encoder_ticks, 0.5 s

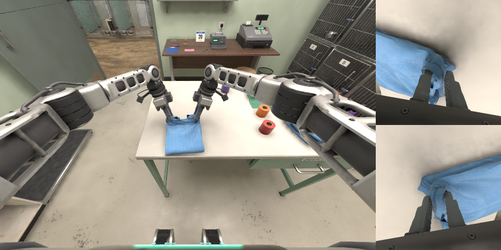R joints 79 8 -93 42 106 -78 -61, 555 -42 899, -15 29 -95, -99 -5 14, 22. L joints 75 15 -82 46 97 -83 -57, 550 85 897, -18 -30 -94, 98 4 -20, 22. Torso joints 455. Base. Head 0 49. Camera 118 0 1325, 66 0 -75, 0 -100 0
2950,2140,990,2522,3249,1165,1351,22,2899,2217,1110,2577,3157,1109,1401,22,455,0,0,2048,2048,2602

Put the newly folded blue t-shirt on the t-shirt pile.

3016,2235,970,2678,3247,1202,1405,22,2949,2316,1100,2742,3145,1138,1462,22,455,0,0,2048,2049,2602
